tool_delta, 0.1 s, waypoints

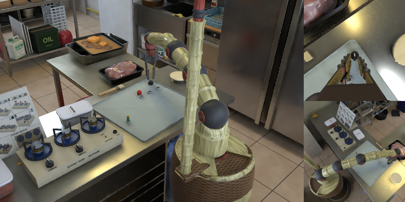R -3 1011 1891, 0 100 0, 98 0 22, 23. Camera 1960, 0 54 84, 100 -1 0

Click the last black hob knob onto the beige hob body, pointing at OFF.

R503501517500500500500
